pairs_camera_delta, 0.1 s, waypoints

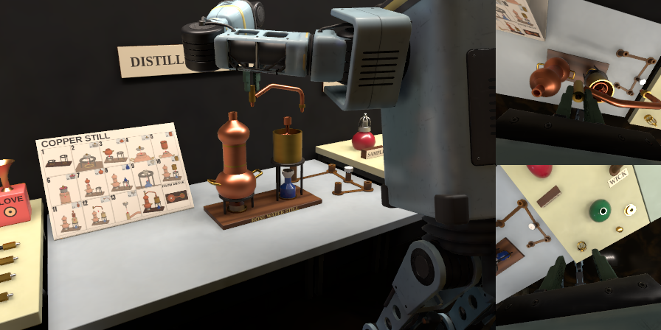R 614 -303 1268, 4 95 31, 99 -7 12, 50. L 12 -241 1148, 4 95 31, 89 -18 43, 20. Base. Camera 1257, -4 -95 -31

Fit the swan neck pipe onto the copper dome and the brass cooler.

R: position x=+0 y=-1 z=-1 rotation rx=+0.3 ry=+0.0 rz=+0.0 | L: position x=-38 y=-7 z=-62 rotation rx=+0.0 ry=+0.1 rz=-0.2 grip=-20
